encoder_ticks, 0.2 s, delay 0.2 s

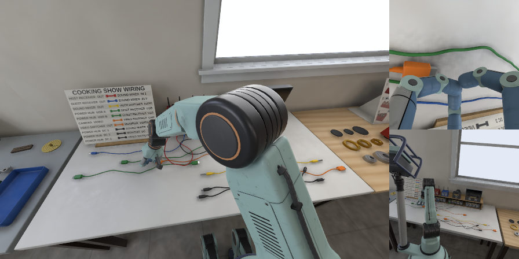R joints -33 28 96 21 33 -65, 437 375 24, 7 39 -92, 16 91 39, 5, tips 0 2 129, 12 8 133, -12 8 133. Torso joints 164. Base. Head -8 45. Camera 61 199 596, 70 -10 -71, -14 -99 0
1677,2365,3140,2284,2420,1308,5,0,2,129,12,8,133,-12,8,133,164,0,0,2048,1957,2561

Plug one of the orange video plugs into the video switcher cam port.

1677,2366,3139,2284,2421,1308,18,0,25,108,13,8,132,-13,8,133,164,0,0,2048,1957,2562
